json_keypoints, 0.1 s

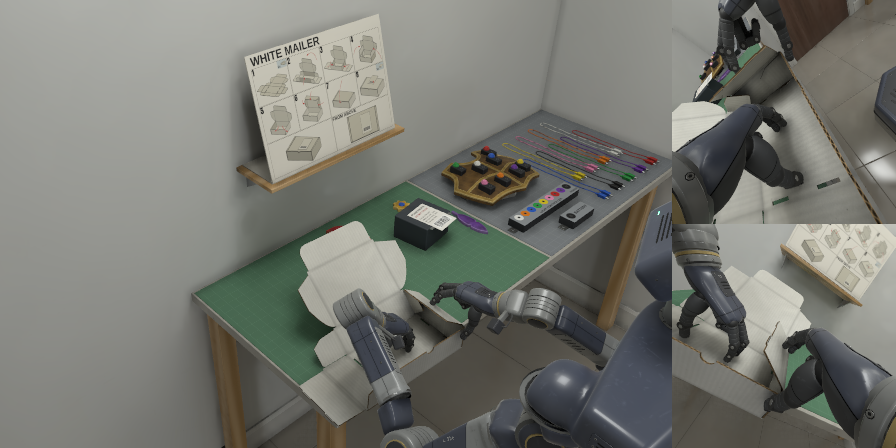R 503 -24 843, 43 17 -89, 89 5 45, 86, tips 14 -4 124, 23 97 125, 7 96 126, -10 40 66, -22 39 60. L 539 117 778, 2 -1 -100, -7 100 -1, 78, tips 15 1 124, 23 -92 125, 6 -90 124, -10 -40 65, -22 -39 59. Base. Camera -263 921 1952, 64 -51 -58, -62 -78 1
{"right": {"points": [450.9, -44.8, 949.1, 455.5, -27.1, 819.2, 550.0, -21.6, 866.4], "thumb": [14.3, -4.4, 124.3], "index": [22.5, 96.8, 125.1], "middle": [6.7, 96.1, 125.5], "ring": [-9.8, 39.9, 66.2], "little": [-21.6, 39.4, 59.5]}, "left": {"points": [536.5, 118.0, 898.1, 535.1, 165.7, 777.7, 542.3, 68.4, 778.6], "thumb": [14.8, 1.2, 123.8], "index": [23.2, -92.3, 125.0], "middle": [5.9, -90.5, 124.5], "ring": [-9.9, -39.9, 64.8], "little": [-21.6, -39.4, 58.7]}, "base": [0.0, 0.0, 0.000]}

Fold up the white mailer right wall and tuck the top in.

{"right": {"points": [453.0, -43.5, 946.9, 463.7, -25.3, 820.4, 544.7, -20.3, 860.3], "thumb": [15.2, 1.1, 124.1], "index": [23.8, 95.8, 125.1], "ring": [-9.8, 40.0, 66.1], "little": [-21.5, 39.4, 59.9]}, "left": {"points": [537.2, 119.8, 882.6, 534.1, 165.8, 761.9, 541.0, 70.0, 763.4], "thumb": [14.7, -1.6, 124.2], "index": [23.2, -92.9, 124.9], "middle": [6.8, -92.7, 125.6], "ring": [-9.9, -39.9, 64.9], "little": [-21.4, -39.4, 58.9]}, "base": [0.1, 0.0, 0.000]}
